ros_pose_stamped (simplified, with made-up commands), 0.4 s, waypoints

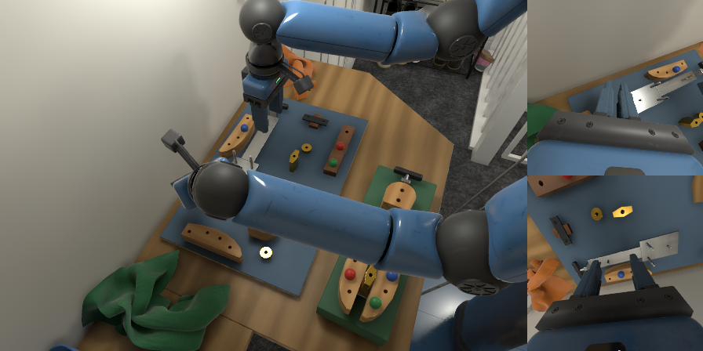R 563 -5 110, 1 0 -100, 11 99 0, 51. L 631 194 109, 59 -38 -71, -54 -84 0, 13. Base. Camera 320 488 672, 28 -51 -82, -91 -40 -6
right_pose: {position: {x: 0.5633, y: -0.0046, z: 0.1096}, orientation: {x: 0.053, y: 0.999, z: 0.000, w: 0.003}}
right_gripper: {position: 0.0515}
left_pose: {position: {x: 0.6308, y: 0.1937, z: 0.1087}, orientation: {x: 0.887, y: -0.259, z: 0.366, w: 0.107}}
left_gripper: {position: 0.0129}
base: {forward: 0.0000, left: 0.0000, turn_left: 0.000}

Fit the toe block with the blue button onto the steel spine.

right_pose: {position: {x: 0.5636, y: -0.0012, z: 0.1092}, orientation: {x: 0.372, y: 0.916, z: 0.057, w: -0.138}}
left_pose: {position: {x: 0.6311, y: 0.1934, z: 0.1085}, orientation: {x: 0.887, y: -0.260, z: 0.366, w: 0.107}}
base: {forward: -0.0001, left: -0.0001, turn_left: 0.000}
